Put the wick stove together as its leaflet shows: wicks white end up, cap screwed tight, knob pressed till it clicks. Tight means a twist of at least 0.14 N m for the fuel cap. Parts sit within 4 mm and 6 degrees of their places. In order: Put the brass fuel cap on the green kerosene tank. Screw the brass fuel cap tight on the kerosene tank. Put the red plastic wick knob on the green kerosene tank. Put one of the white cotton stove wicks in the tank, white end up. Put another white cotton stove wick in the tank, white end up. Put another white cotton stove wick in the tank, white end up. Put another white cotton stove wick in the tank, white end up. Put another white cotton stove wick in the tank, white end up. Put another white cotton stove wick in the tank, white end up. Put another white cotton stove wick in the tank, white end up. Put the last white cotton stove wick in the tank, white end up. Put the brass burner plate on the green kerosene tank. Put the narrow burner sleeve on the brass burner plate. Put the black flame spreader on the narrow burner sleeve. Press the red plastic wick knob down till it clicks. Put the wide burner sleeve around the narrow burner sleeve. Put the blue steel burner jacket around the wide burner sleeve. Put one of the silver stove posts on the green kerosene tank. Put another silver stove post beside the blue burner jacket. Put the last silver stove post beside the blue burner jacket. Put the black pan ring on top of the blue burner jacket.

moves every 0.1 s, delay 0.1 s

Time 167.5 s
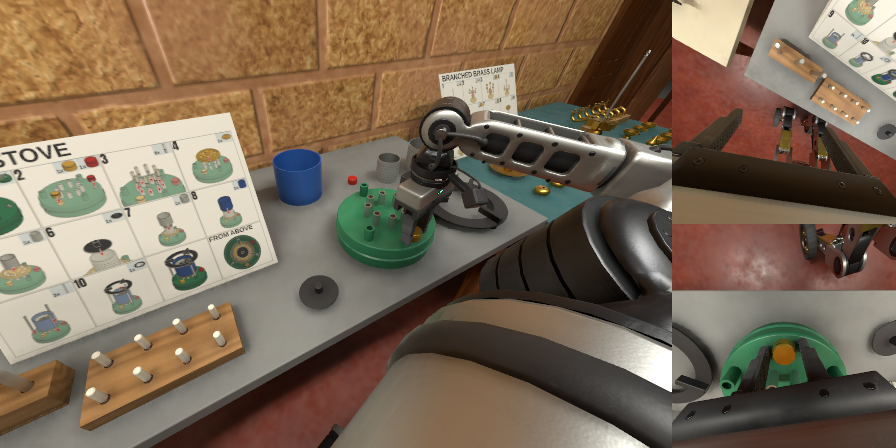C541 R538592342500600500426500433041e601544307 L400543253501600500570499572110e394500182 E454541

hold
hold
R500500500500500500481
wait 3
R500500500500506500500
R500500500500517500500e498503501
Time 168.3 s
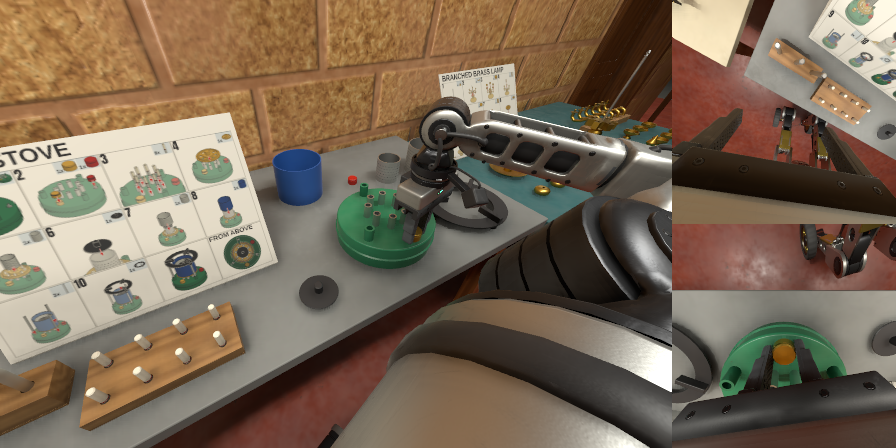C541 R538592342500600500426500433030e601544307 L400543253501600500570499572110e394500182 E454541

R500500500500530500500
R500500500500542500500
R500500500500550500500e501502499
R500500500500552500500
R501499500499552500500e498502501
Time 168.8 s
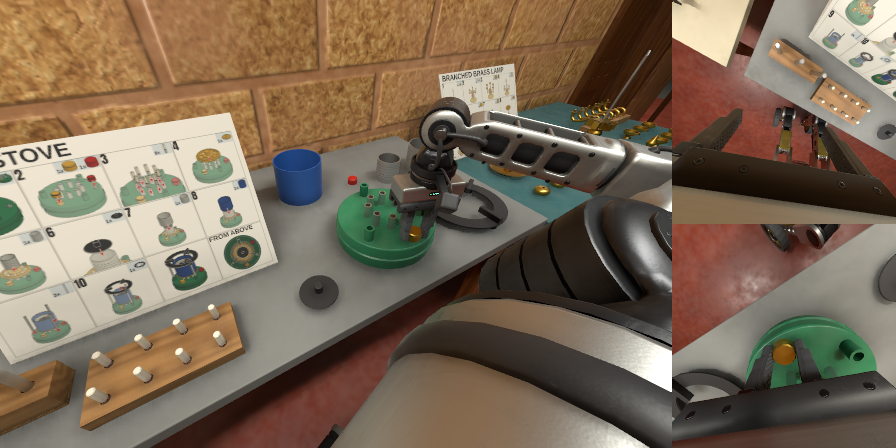C541 R538592342500600500401500490030e601545307 L400543253501600500570499572110e394500182 E454541

R501499500499552500500
R501499500500553500500e499502500
R501499500500553499500
R501499500500552500500
R501499500500552500500e500502499
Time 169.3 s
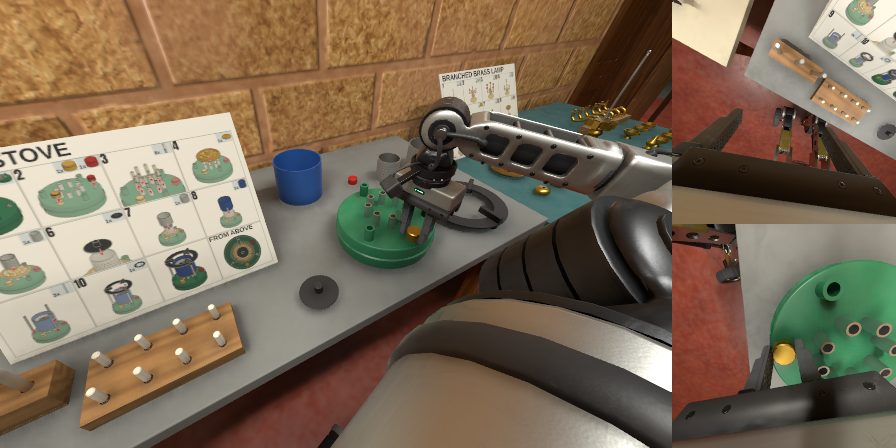C541 R538592342500600500438500578030e601546307 L400543253501600500570499572110e394500182 E454541

R501499500499552499500
R501499499500553500500e500503499
R501499499500553500500
R502499499499552500500
R501499499499552500500e501501499
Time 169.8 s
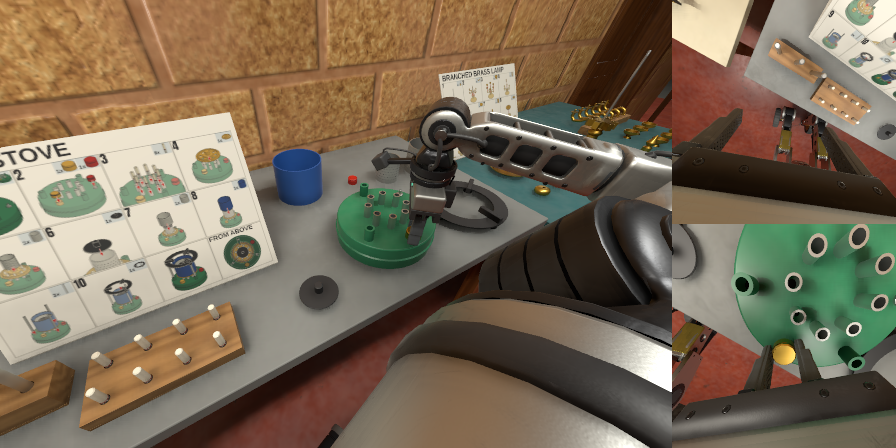C541 R537592342499600501532500595030e601546307 L400543253501600500570499572110e394500182 E454541

R501499499499552499500
R501499499499552500500e498504501
R501499498499552500500
R501499498499553500500
R501499498499553500500e501501499
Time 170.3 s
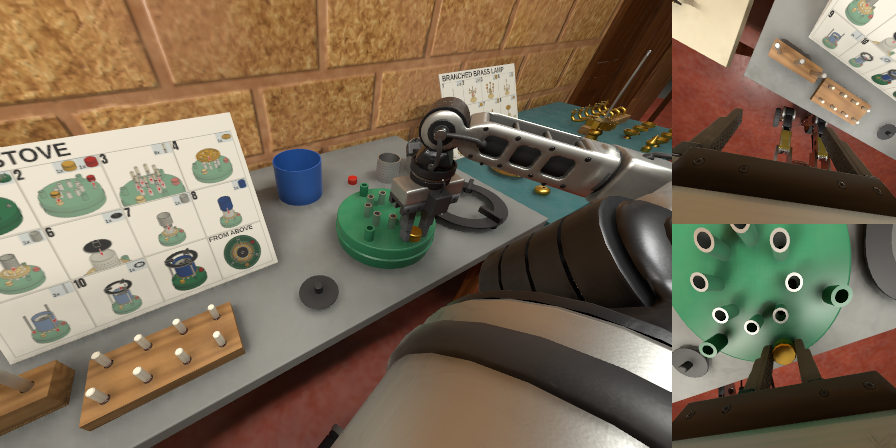C541 R538592342500600501597500525030e601547307 L400543253501600500570499572110e394500182 E454541

R500499498499552500500
R500499498499552500500e500502500
R500499498499552501500
R500499498499552501500e500502499
R500499499499547500500
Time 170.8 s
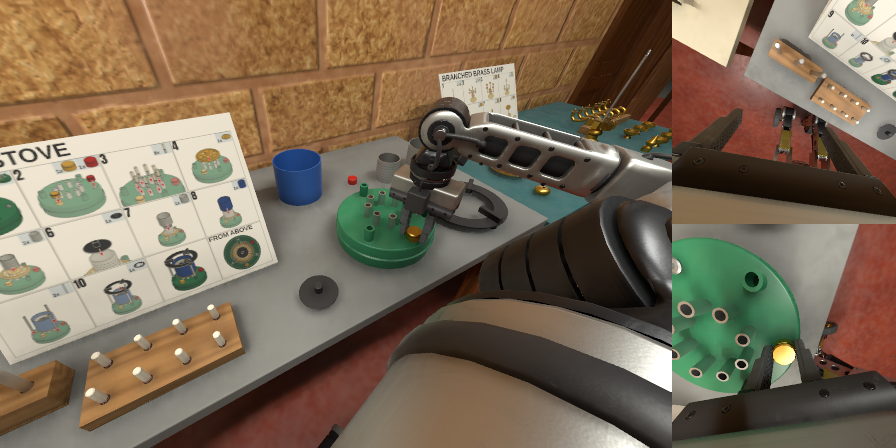C541 R538592342500600500566500425030e601547307 L400543253501600500570499572110e394500182 E454541

R501499500500537499500
R501499500500523500500
R501499499500511500500e501503498
hold
hold
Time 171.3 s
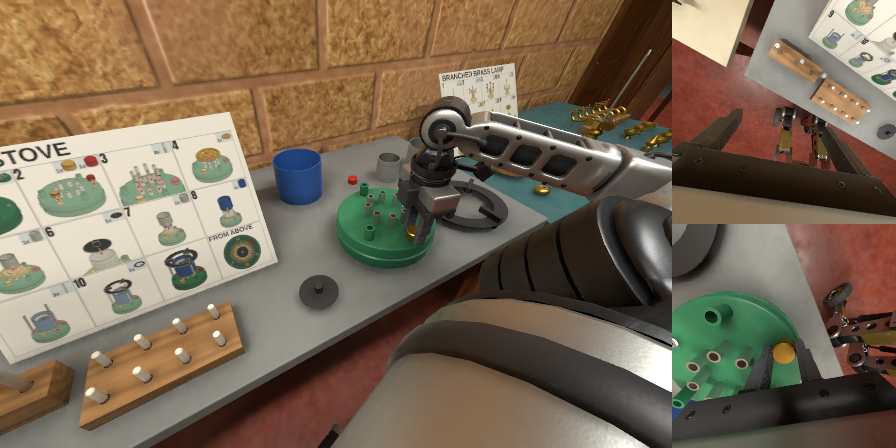C541 R538592342500600500525501403030e601547307 L400543253501600500570499572110e394500182 E454541

hold
R500499499499500500511
hold
hold
hold
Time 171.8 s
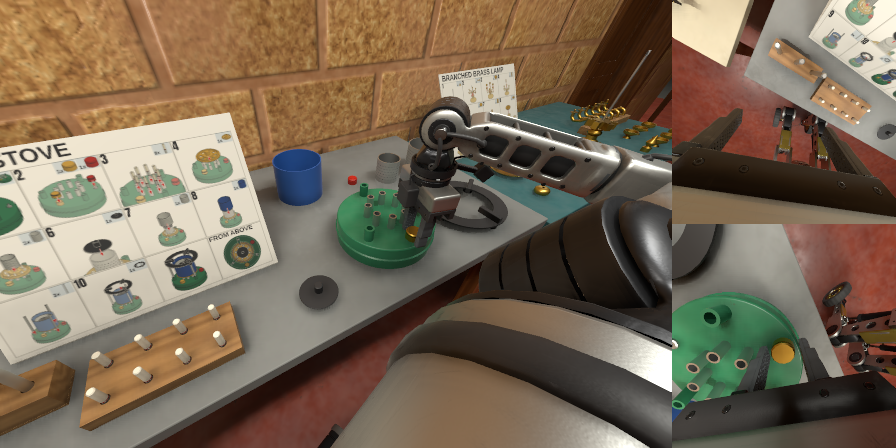C541 R538592342500600500525500403041e600548307 L400543253501600500570499572110e394500182 E454541

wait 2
R500487501
R499474503
R494471514500502501500
R488475527500503502500
R482483538499505503500
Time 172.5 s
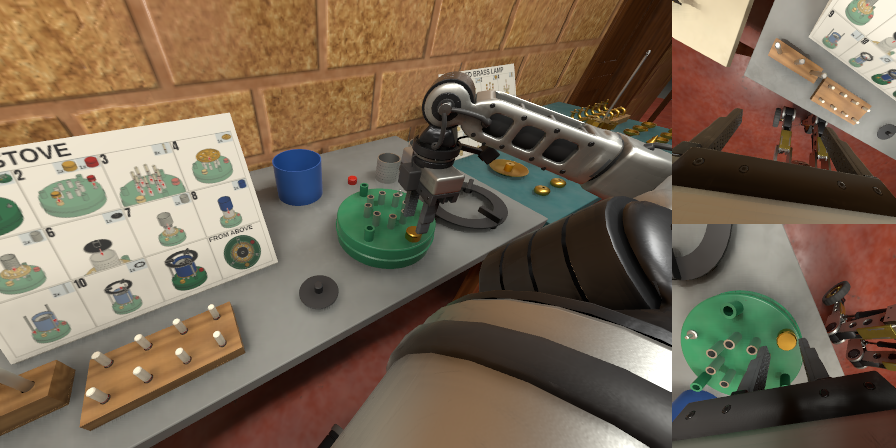C541 R536581346498600500523500403041e597544314 L400543253501600500570499572110e394500182 E454541

R479490545499506504507
R479495549499507505500
R481498549500508505500
R483500550501508505500
R484503551500508506500
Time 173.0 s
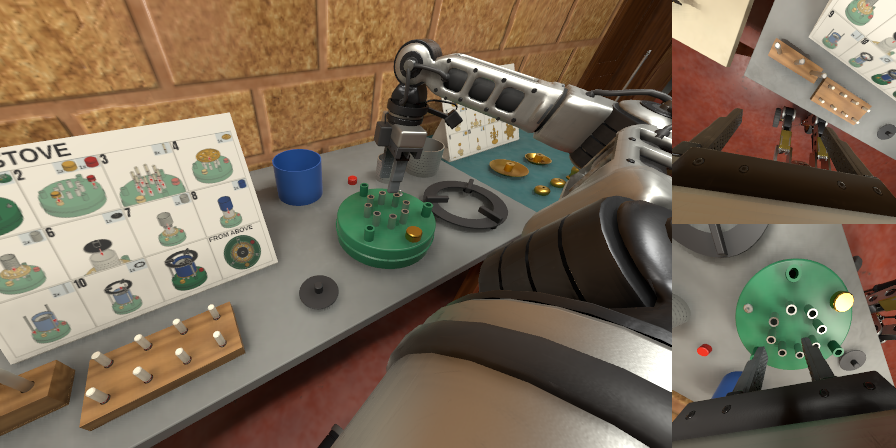C541 R525577371490600498510500401048e584534328 L400543253501600500570499572110e394500182 E454541

R485507551500508506500
R486510551501508505500
R486514550502508505500
R486518548502508505500
R487520543501506504500
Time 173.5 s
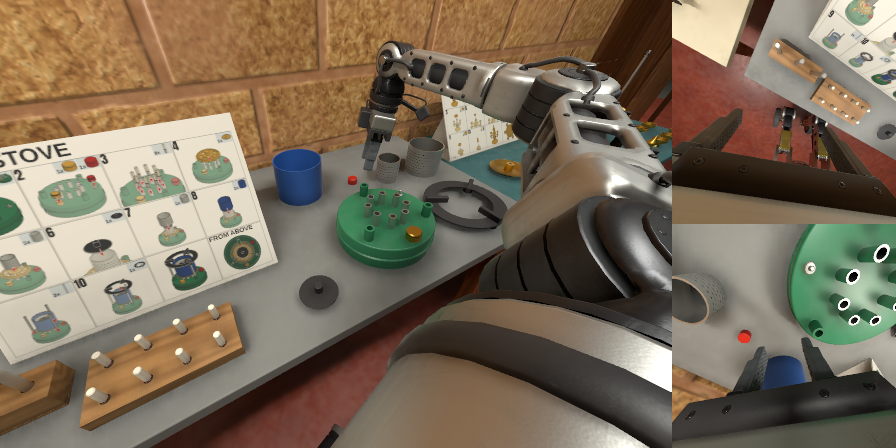C541 R517581396481598500497499400048e570530337 L400543253501600500570499572110e394500182 E454541

R489521538501505503500
R491521530502504502500
R495521521
R498517513
R499510506
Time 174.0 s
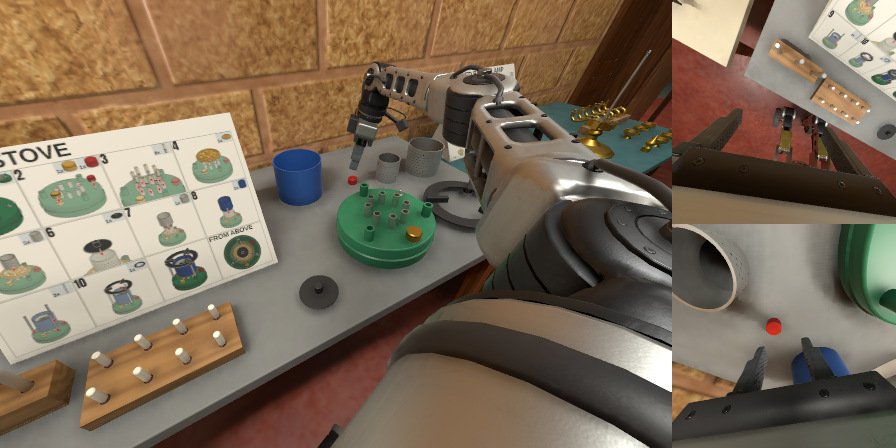C541 R511593415475597503489500401048e545535345 L400543253501600500570499572110e394500182 E454541

R500503502500500500500
hold
hold
hold
hold
hold
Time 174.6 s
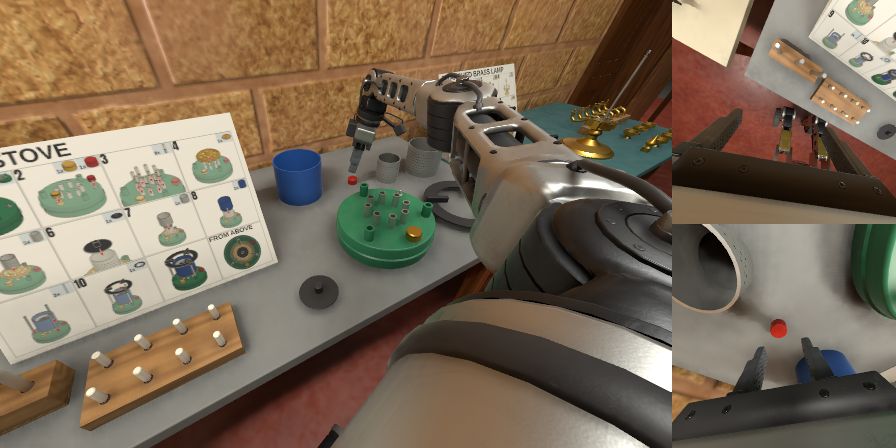C541 R511594416475597503489500401048e544536345 L400543253501600500570499572110e394500182 E454541

R502510503
R503519505
R502520503
R500516501
R500515501
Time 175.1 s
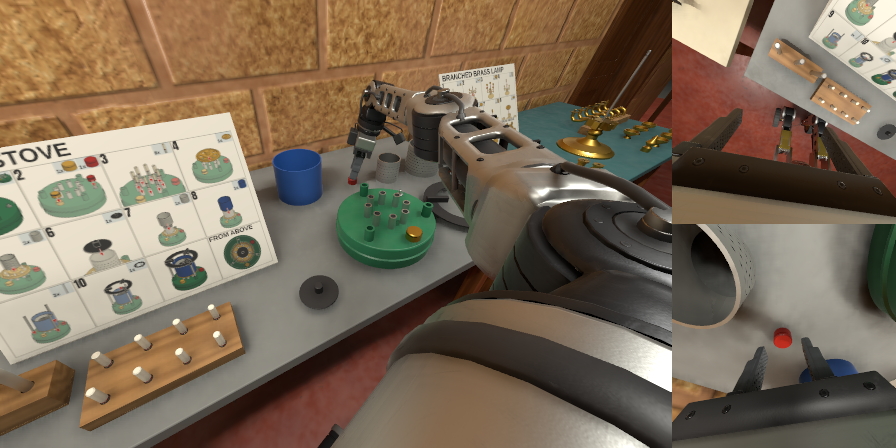C541 R512602417475597502489500401048e538540345 L400543253501600500570499572110e394500182 E454541

R500515501
R500511500
R500505500
R500502500
hold
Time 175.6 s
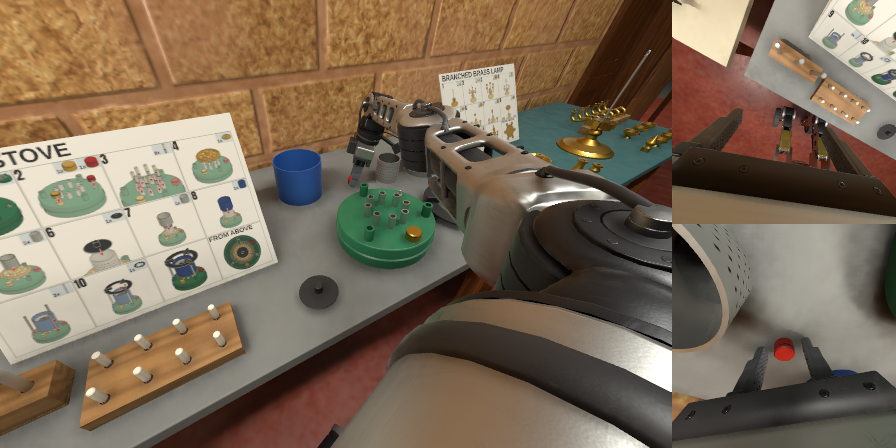C541 R512607417475597503489500401048e534544345 L400543253501600500570499572110e394500182 E454541

hold
R500499500500500500470
hold
hold
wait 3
R502487498
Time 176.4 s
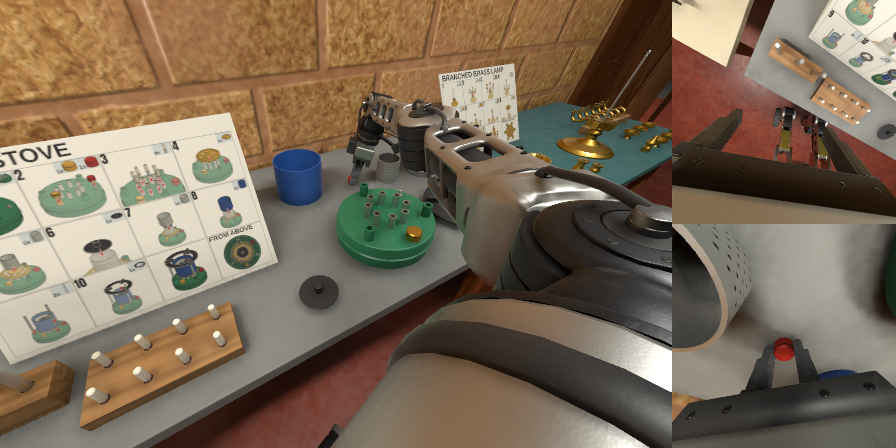C541 R512607417475597503489500401027e534544345 L400543253501600500570499572110e394500182 E454541

R504475494
R509474486
R512480479e550480491 Le500500501
R515482475500499500500
R518481469499498500500
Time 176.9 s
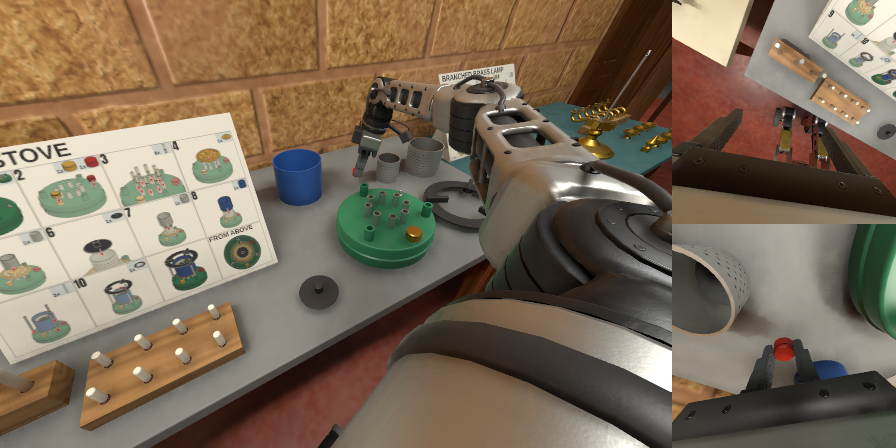C541 R516596411476597503489501401027e560533342 L400543253501600500570499572110e394500182 E454541

R522480464
R525479463
R526479463499498501500
R526483462
R526487463
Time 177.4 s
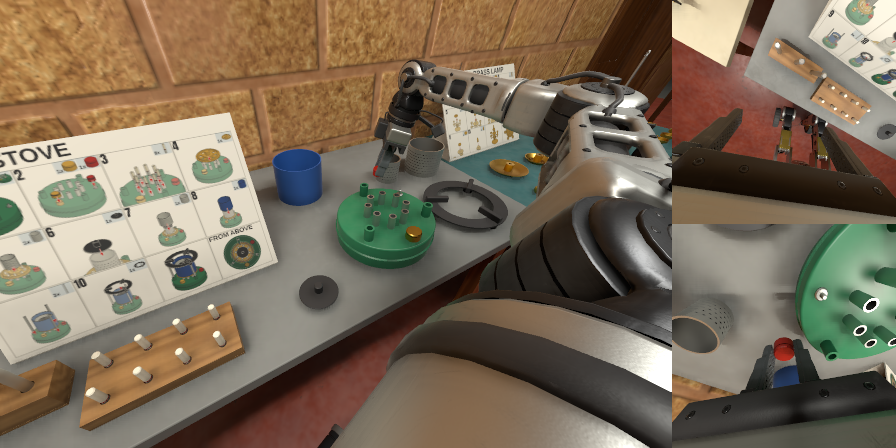C541 R529584391475597503491501400027e585535328 L400543253501600500570499572110e394500182 E454541

R520494471
R513501481499499499500
R507503490
R503502496
hold
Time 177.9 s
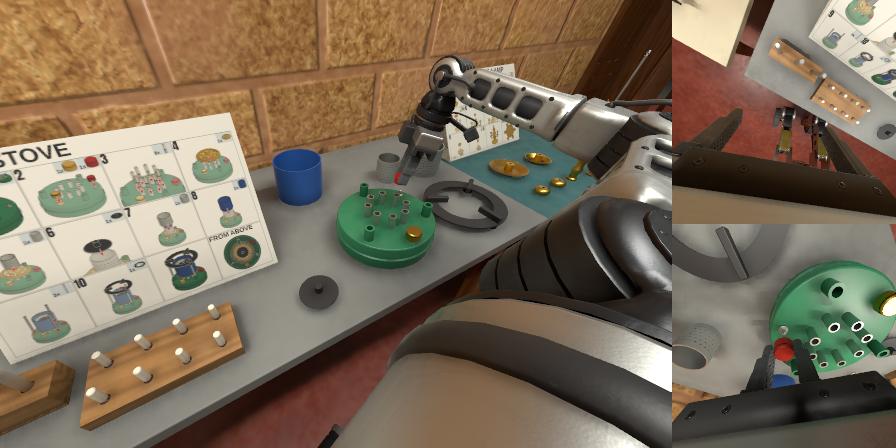C541 R537583380476597502492500400027e592538320 L400543253501600500570499572110e394500182 E454541

R500500500
hold
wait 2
R500504500
R500508501
R500509501
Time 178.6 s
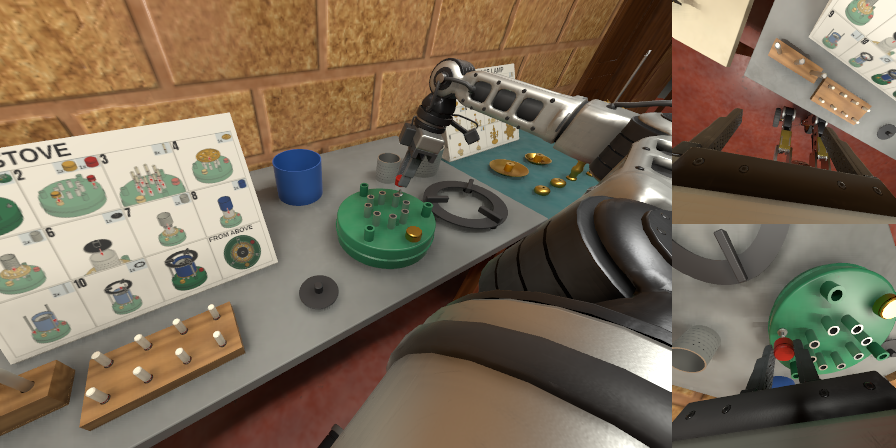C541 R538585380476597502492500400027e593538320 L400543253501600500570499572110e394500182 E454541

R500509500
R500508500
R500507500
R500507500
R500510500500500500500
